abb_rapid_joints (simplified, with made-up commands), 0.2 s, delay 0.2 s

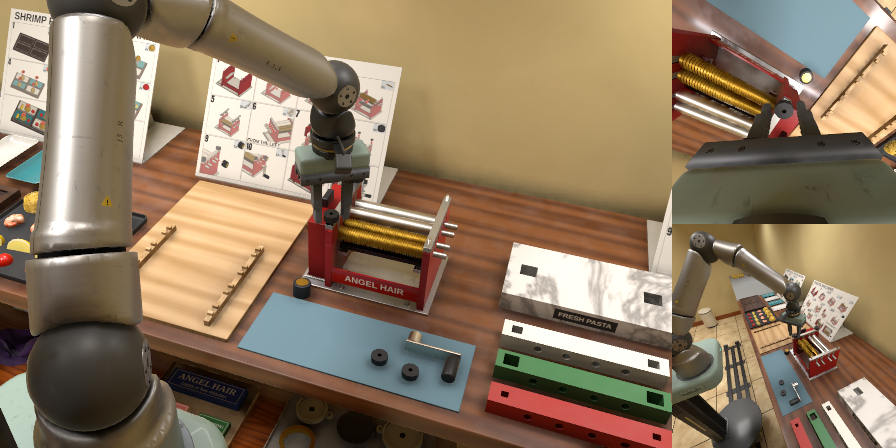R joints -30 39 -51 104 37 56 108, 543 -63 160, 0 0 -100, -59 81 0, 36. Torso joints 591. Base. Camera -286 -372 777, 76 28 -59, 35 -94 2
MoveAbsJ [-30.3,38.8,-51.2,103.7,36.6,55.5,107.7], v10, fine, tool0;
g_MoveTo 36.0;
Set_torso [590.5];
Set_base [0.0,0.0,0.0];

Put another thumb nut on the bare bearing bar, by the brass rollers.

MoveAbsJ [-27.0,32.7,-48.2,106.4,30.0,54.4,87.8], v150, fine, tool0;
